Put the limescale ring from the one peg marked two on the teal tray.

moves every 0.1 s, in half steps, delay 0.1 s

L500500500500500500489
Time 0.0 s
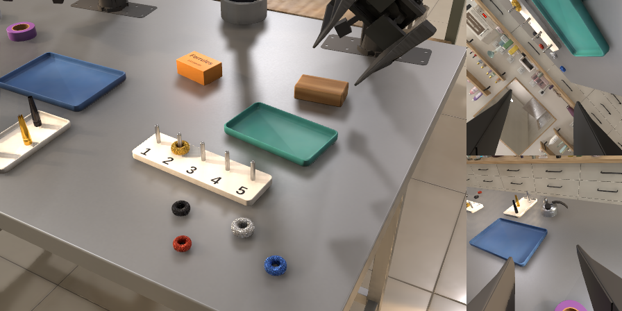C536 R395585500500534406400495498075 L534585417441532426574558466075

L489502498500504493500
L469504496501510480478
L445504492502514470500
L428504487502516466491
L418510486502518466500
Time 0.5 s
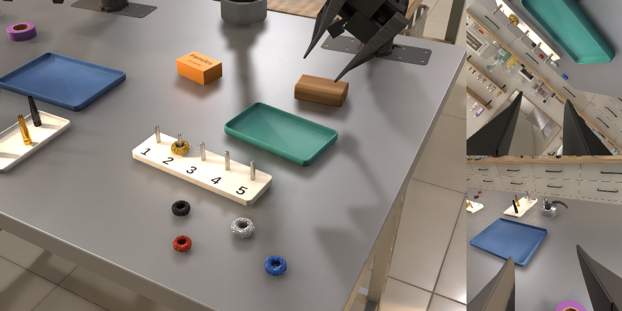C536 R395585500500534406400495498075 L527586416441541431578549461042

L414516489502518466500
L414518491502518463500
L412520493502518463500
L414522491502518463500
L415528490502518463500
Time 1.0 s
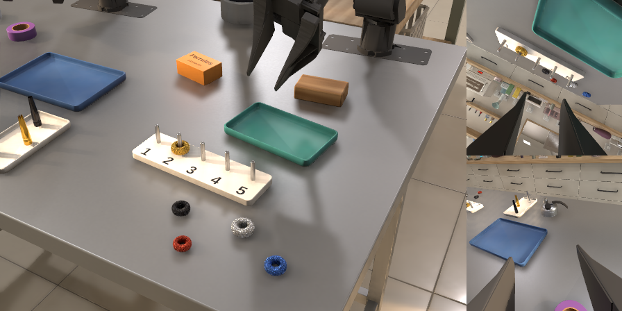C536 R395585500500534406400495498075 L505589413445557439583526450042

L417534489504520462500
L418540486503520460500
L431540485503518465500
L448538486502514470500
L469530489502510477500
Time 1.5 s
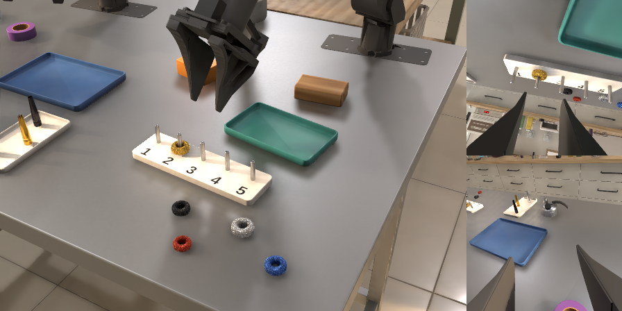C536 R395585500500534406400495498075 L486597410455573448579504438042

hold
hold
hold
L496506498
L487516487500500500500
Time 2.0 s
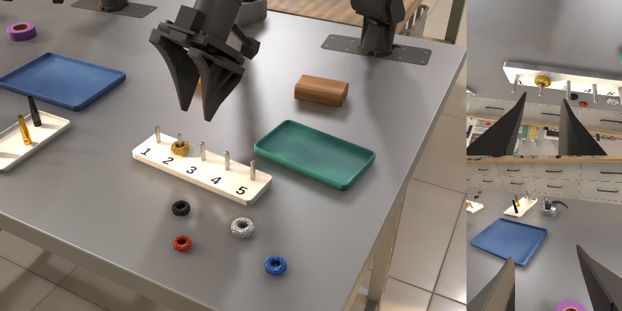C536 R395585500500534406400495498075 L484599409458575449577499436042

L477528475499500503500
L468534466499498506500
L465534461498498508500
L472528463498498508500
L481520470498498508500
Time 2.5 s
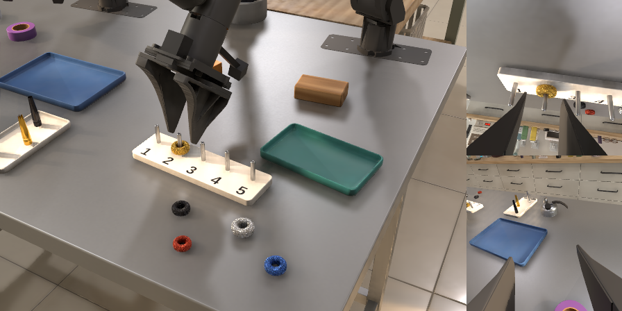C536 R395585500500534406400495498075 L479606403457574449577501437042

L487512480
hold
hold
hold
L496510498501500502492
L500518500503500501460
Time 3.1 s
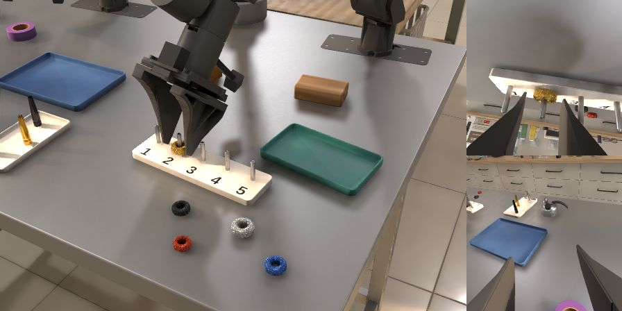C536 R395585500500534406400495498075 L477608401456573448578502437042

L500520500503498501462
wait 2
L504516502
L503496501503500501500
L501476497501500502500
L499458498
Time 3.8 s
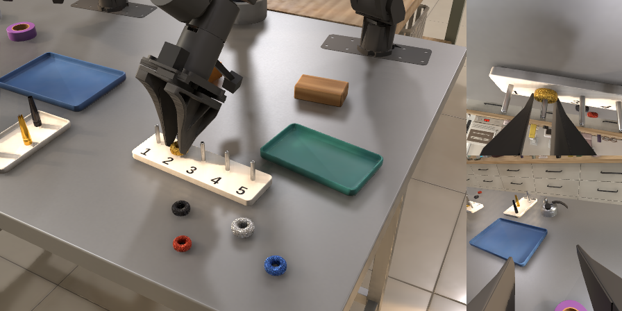C536 R395585500500534406400495498075 L477608400455572447578503437025

L498442497
L497428495
L495426496
L495442496
hold
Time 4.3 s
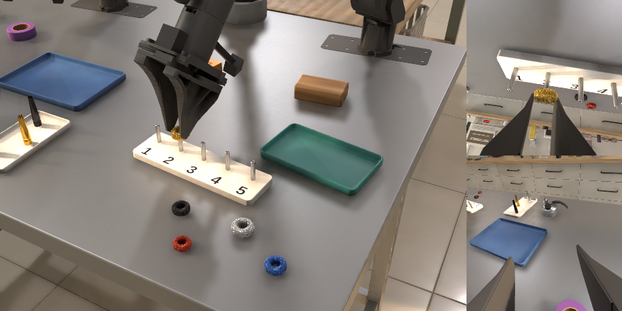C536 R395585500500534406400495498075 L477600401456574449578502437025

hold
hold
L526482495499500503500
L555484493500500500500
L589490495503500498500
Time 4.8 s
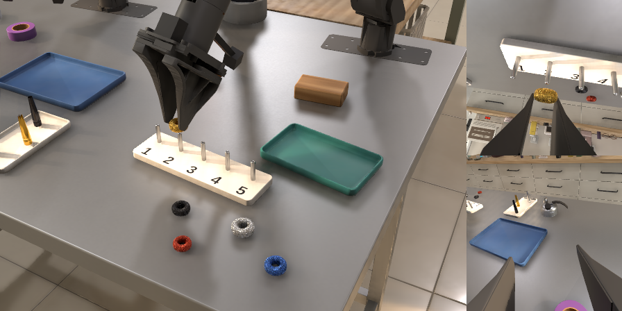C536 R395585500500534406400495498075 L478598400456573448578503437025

L610498498505502497500
L625508498507502496500
L627516497506502494500
L622524497
L616530499505502497500
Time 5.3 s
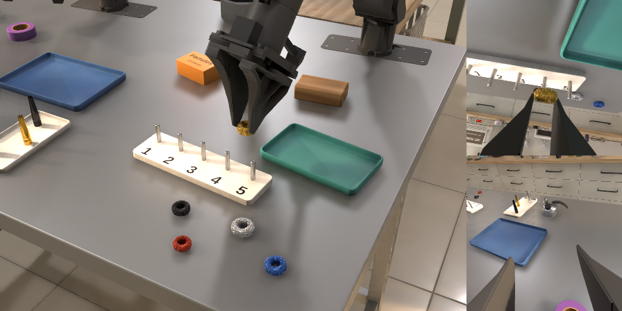C536 R395585500500534406400495498075 L504599397458576450578502437025

L595536500503502498500
L571538499502502499500
L543536501500502500500
L521526499
L508518497
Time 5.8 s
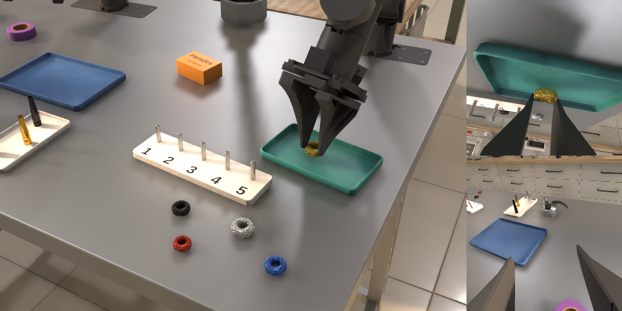C536 R395585500500534406400495498075 L525608397461579454578502437025

hold
hold
hold
L502516503
L503516501
L502514499501502502500
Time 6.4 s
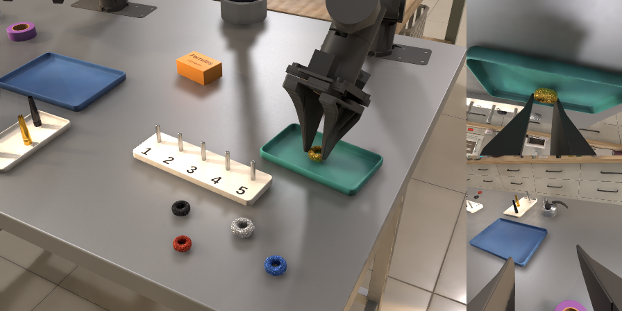C536 R395585500500534406400495498075 L526609396460578452578501437025

hold
hold
hold
L501510502502500499511
hold
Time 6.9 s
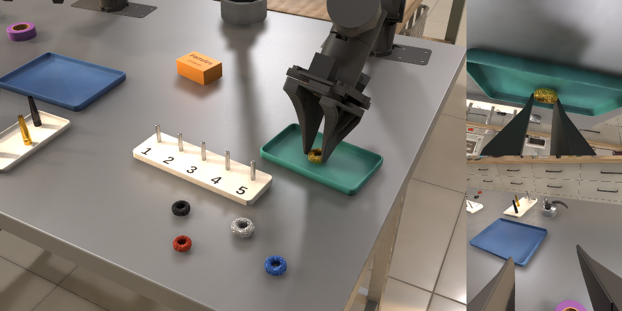C536 R395585500500534406400495498075 L526610396459578452577502437025

hold
hold
L503504501500500500506
L505480504
L508450509500502500518
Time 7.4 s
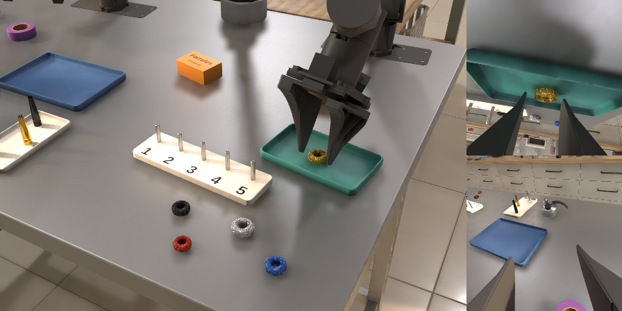C536 R395585500500534406400495498075 L526610396459578452577502437042

L519414519498502501500
L526388521492502503515
L527388523
L522408524
L515444516
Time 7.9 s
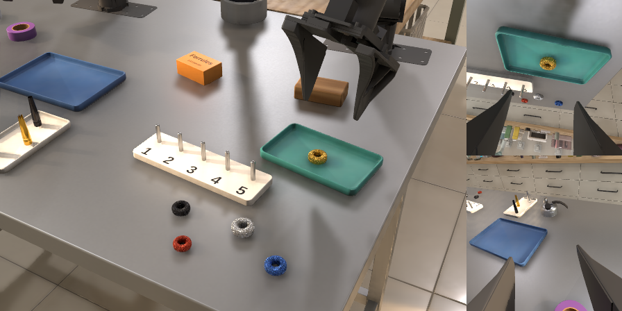C536 R395585500500534406400495498075 L531592402459578452577501436075

L508472509
hold
hold
hold
hold
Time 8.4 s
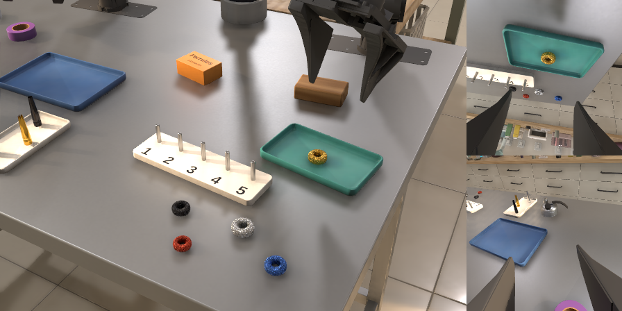C536 R395585500500534406400495498075 L532589404460578453577501436075

hold
hold
hold
hold
hold
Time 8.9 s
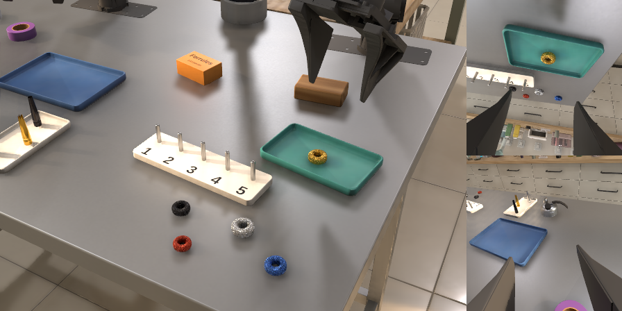C536 R395585500500534406400495498075 L532589404460578453577501436075

done
